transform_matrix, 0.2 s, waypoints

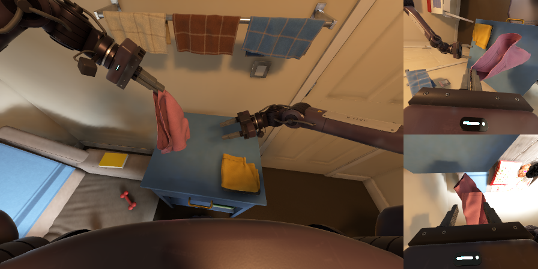R 491 -104 248, -2 92 -39, -100 -2 0, 60. L 479 118 468, 0 -71 -71, 0 71 -71, 2. Base. Camera 130 -2 704, 60 -1 -80, -2 -100 0
right matrix: 0.005 -1.000 -0.019 0.491 -0.393 -0.019 0.919 -0.104 -0.920 0.002 -0.393 0.248; gripper: 0.060
left matrix: -1.000 0.002 0.001 0.479 0.001 0.707 -0.707 0.118 -0.002 -0.707 -0.707 0.468; gripper: 0.002
base: 0.000 0.000 0.000

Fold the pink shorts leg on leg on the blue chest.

right matrix: 0.013 -0.999 -0.049 0.495 -0.347 -0.050 0.936 -0.090 -0.938 0.005 -0.347 0.242; gripper: 0.050
left matrix: -1.000 0.002 0.001 0.480 0.001 0.707 -0.707 0.118 -0.002 -0.707 -0.707 0.468; gripper: 0.004
